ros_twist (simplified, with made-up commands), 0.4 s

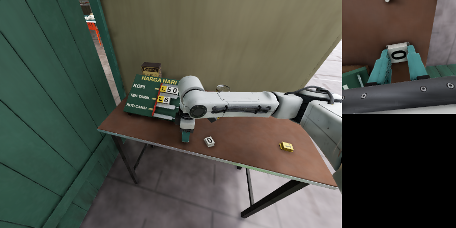R 686 -177 20, 0 0 -100, -57 82 0, 32. Base. Head -49 43. Camera 497 133 477, 48 -55 -68, -75 -66 0

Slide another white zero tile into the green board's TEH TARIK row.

twist: {linear: {x: 0.000, y: -0.004, z: 0.024}, angular: {x: 0.00, y: 0.00, z: 0.00}}
gripper: {position: 0.021}
cmd_vel: {linear: {x: 0.000, y: 0.000}, angular: {z: 0.000}}
head: {pan: 0.00, tilt: 0.00}
